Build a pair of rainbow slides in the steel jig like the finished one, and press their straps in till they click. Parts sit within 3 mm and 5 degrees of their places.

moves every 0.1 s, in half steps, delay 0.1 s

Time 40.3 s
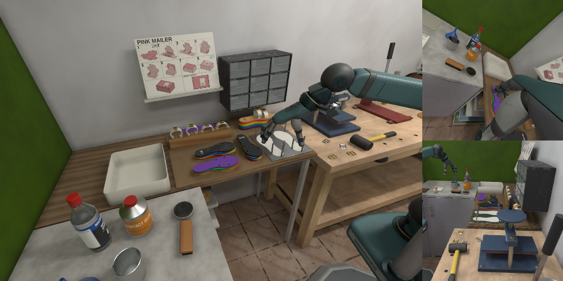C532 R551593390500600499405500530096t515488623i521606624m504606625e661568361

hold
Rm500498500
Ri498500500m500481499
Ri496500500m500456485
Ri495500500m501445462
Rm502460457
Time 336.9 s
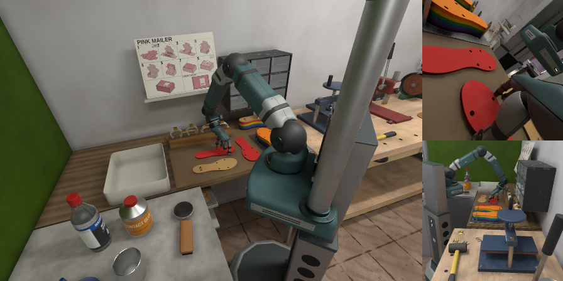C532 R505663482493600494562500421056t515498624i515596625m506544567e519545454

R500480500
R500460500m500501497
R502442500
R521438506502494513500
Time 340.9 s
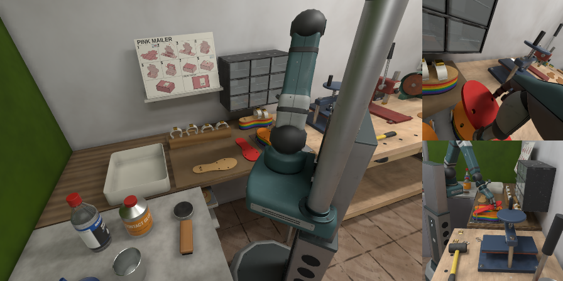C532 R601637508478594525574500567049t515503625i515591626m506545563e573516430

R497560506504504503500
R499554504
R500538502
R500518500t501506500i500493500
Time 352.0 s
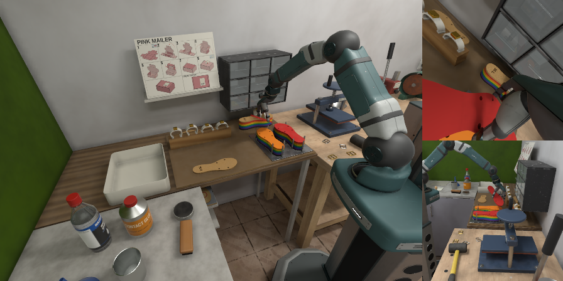C532 R567632512511598486460517590055t514499625i515594626m506545563e601528423

R524514532546444474500
R520514527539456477500
R516512519530470482500
R510506510517484490500
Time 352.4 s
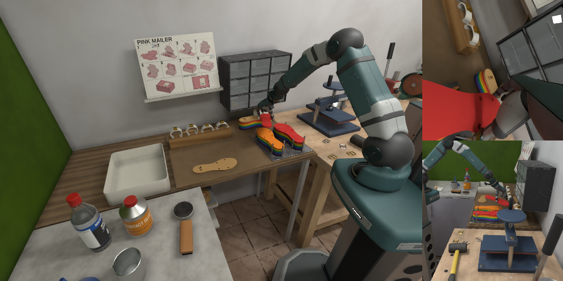C532 R572634520526594523432501573055t514499625i515594626m506545563e602528424

hold
hold
R500500500500500500500
B499500501
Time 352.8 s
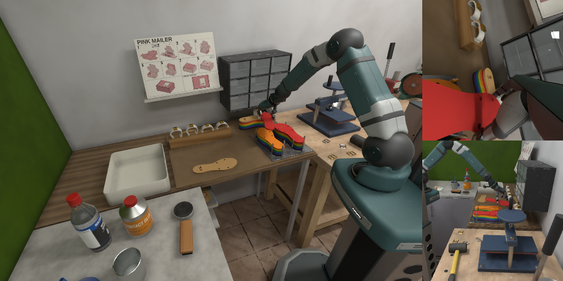C532 R573635521528591529428500570055t514499625i515593626m506545563e602528424

B493500507
B481500520
R501498498 B466499535
B454498549
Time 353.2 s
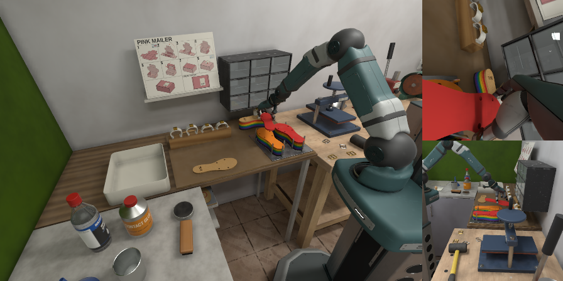C532 R573635518527591530426500567054t514500625i515593626m506545563e607528422

R501498498 B445497557
B440497561
B438496563
B440496562
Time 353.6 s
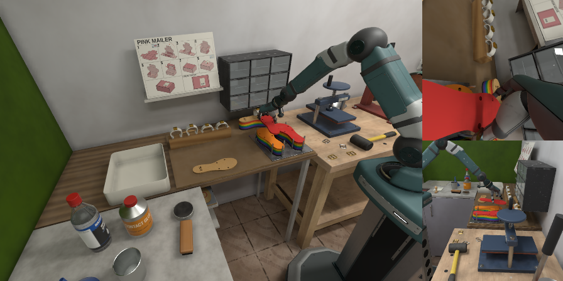C532 R572635507522591534416500554054t514500625i515593626m506545563e622528417

B445497555
B454498544
B466499534
Rt501509501i499491501 B479499522
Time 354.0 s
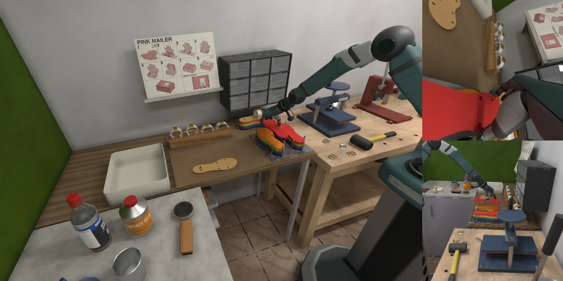C532 R574635496516591537408500540054t514500625i515593626m506545563e636528415

R497502499
R498502501
hold
hold
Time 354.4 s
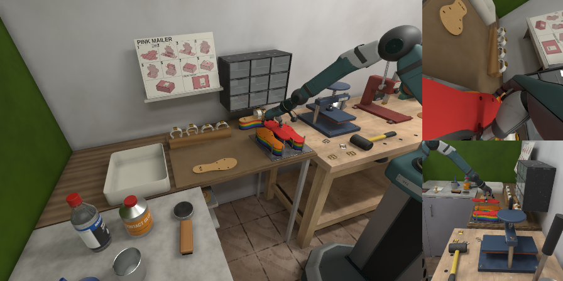C532 R573635494515591538407500537054t515500625i514593626m506545563e637528415

hold
hold
hold
R487514513
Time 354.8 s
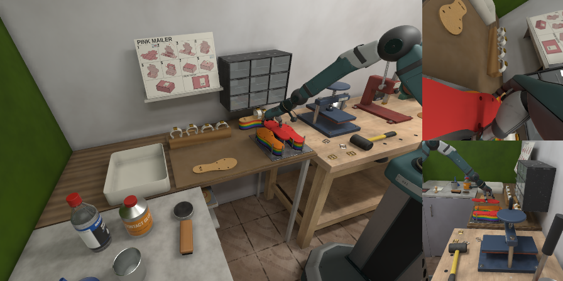C532 R574635494515591538407500537054t515500625i514593626m506545563e637528415

R474526526502498499500
R474536526t499508501i502491501
R482536516502498499500
R493532507
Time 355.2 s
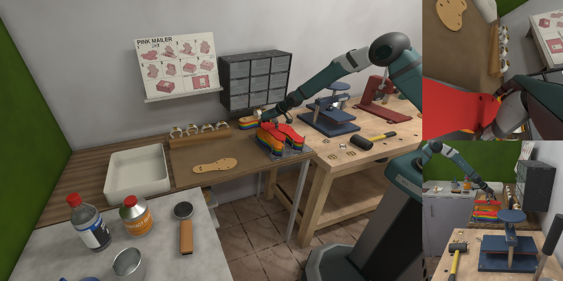C532 R569641499515591538407500536054t515500625i515593626m506545563e632535420

R498530501
R500532500
R499536498
R500526500
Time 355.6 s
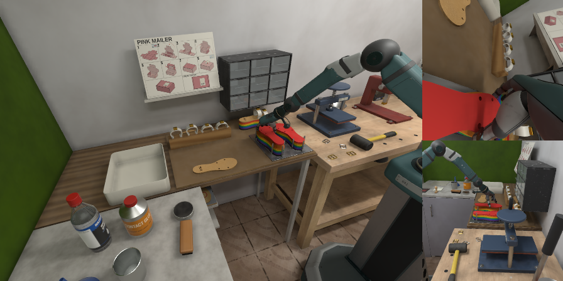C532 R569648499515591539407500536054t514500625i516593626m506545563e630539423

R500514500t500506500i500493500
R500504500t500502500i500498500
Rt500499500i500501500
Rt500497501i500503501
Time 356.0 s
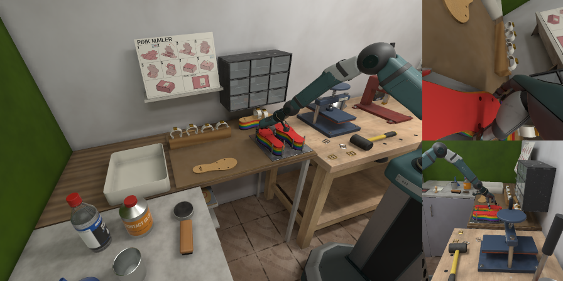C532 R568650499515591539407500536055t514499625i515593626m506545563e630540423

Rt500496500i500505500
Rt501492499i501510498m500499505
Ri501511497m500499506
Ri501510497m500500506
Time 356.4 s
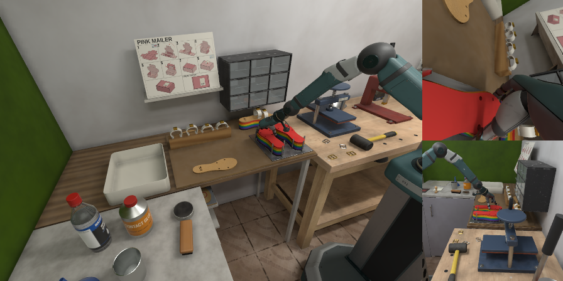C532 R568650499515591539407500536066t514492624i515602625m506544565e630540423

Ri500502499m500500506
Rt500499500m500500505
Ri499498501m500500504
Rt500499500
